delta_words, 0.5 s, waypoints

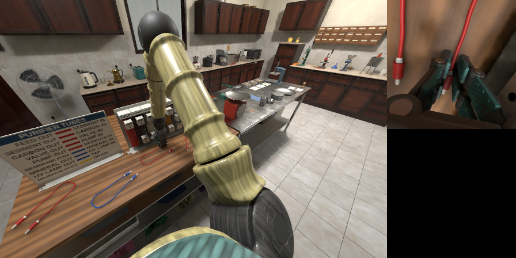R -225 654 689, -4 100 5, -67 -7 74, 13. Base. Head -54 36. Camera 675, 0 59 80, 100 0 0

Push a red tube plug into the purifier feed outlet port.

R right 15 up 124 near 45 tipnear 2 tipright 2 close 13 B500500500
